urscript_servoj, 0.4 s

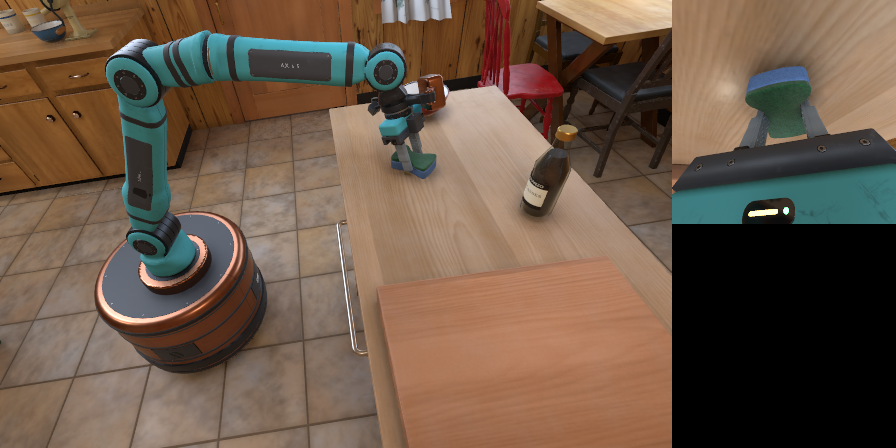R joints -32 20 77 -11 66 35, 814 424 953, 34 1 -94, -1 100 1, 42. Camera 1148 -213 1480, -49 50 -72, 78 62 -10
servoj([-0.5569, 0.3465, 1.3353, -0.1893, 1.1588, 0.6031])
rq_move(158)

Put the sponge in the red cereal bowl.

servoj([-0.5219, 0.3117, 1.3942, -0.1949, 1.1359, 0.5808])
rq_move(162)
